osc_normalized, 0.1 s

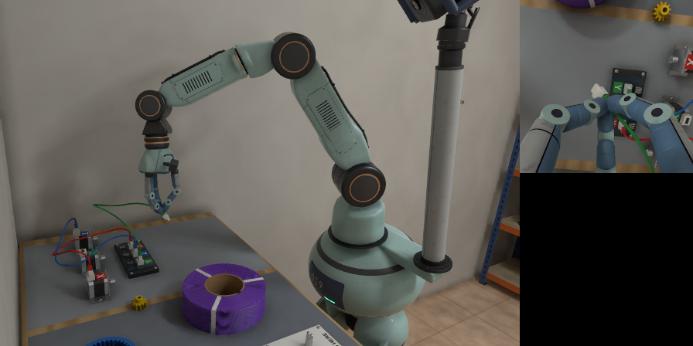R 447 -177 170, -1 16 -99, 92 -39 -7, 0, tips 0 -6 145, 8 4 146, -7 3 146. Base. Camera 717 724 552, -50 -82 -29, -86 51 6

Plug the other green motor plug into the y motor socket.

[0.105, -0.022, 0.018, -0.050, -0.117, 0.064, 1.00, 0.000, 0.000, 0.000, 0.000, 0.000, 0.000, 0.000, 0.000, 0.000, 0.000, 0.000, 0.000]
